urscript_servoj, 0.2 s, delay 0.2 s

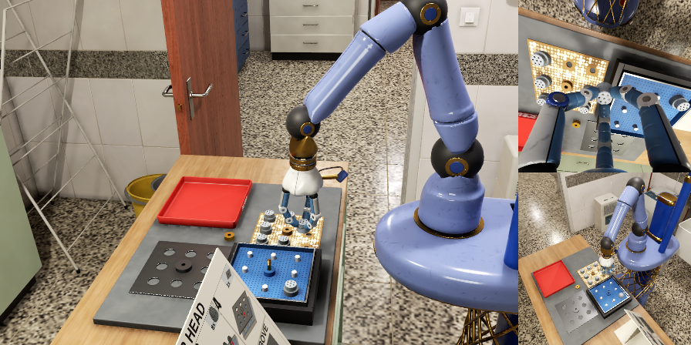R joints 8 12 23 127 -8 42 -53, 400 78 123, 1 0 -100, 28 96 0, 19, tips 0 -18 146, 15 9 146, -14 8 146. Torso joints 566. Base. Camera 287 1148 841, 17 -86 -48, -98 -17 -5
servoj([0.1453, 0.2132, 0.4096, 2.2084, -0.1345, 0.7316, -0.9309])
rq_move(221)
set_thumb([0.000, -0.018, 0.146])
set_index([0.015, 0.009, 0.146])
set_middle([-0.014, 0.008, 0.146])
set_torso([0.566])
set_base([0.000, 0.000, 0.0000])

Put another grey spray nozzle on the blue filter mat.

servoj([-0.0862, 0.3233, 0.4541, 2.0604, -0.2001, 0.7873, -0.6264])
rq_move(247)
set_thumb([0.000, -0.010, 0.142])
set_index([0.004, 0.003, 0.140])
set_middle([-0.004, 0.002, 0.141])
set_base([0.000, 0.000, 0.0001])
